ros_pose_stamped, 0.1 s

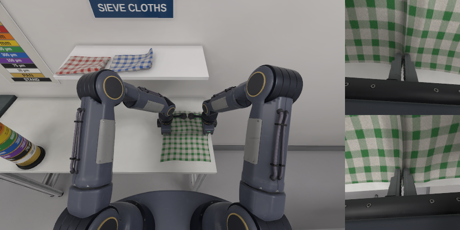R 493 -175 14, 0 0 -100, 100 0 0, 4. L 493 32 14, 1 0 -100, -100 0 -1, 4. Base. Head 0 52. Camera 48 0 748, 61 0 -79, 0 -100 0
right_pose: {position: {x: 0.4934, y: -0.1753, z: 0.0136}, orientation: {x: 0.706, y: 0.708, z: 0.000, w: 0.002}}
right_gripper: {position: 0.0041}
left_pose: {position: {x: 0.4934, y: 0.0322, z: 0.0136}, orientation: {x: -0.709, y: 0.705, z: -0.001, w: 0.003}}
left_gripper: {position: 0.0042}
base: {forward: 0.0000, left: 0.0000, turn_left: 0.000}
head: {pan: 0.001, tilt: 0.909}

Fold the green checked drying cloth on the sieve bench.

right_pose: {position: {x: 0.4928, y: -0.1756, z: 0.0109}, orientation: {x: 0.706, y: 0.708, z: 0.000, w: 0.002}}
right_gripper: {position: 0.0000}
left_pose: {position: {x: 0.4926, y: 0.0327, z: 0.0109}, orientation: {x: -0.709, y: 0.705, z: 0.000, w: 0.003}}
left_gripper: {position: 0.0064}
base: {forward: 0.0001, left: -0.0002, turn_left: 0.000}
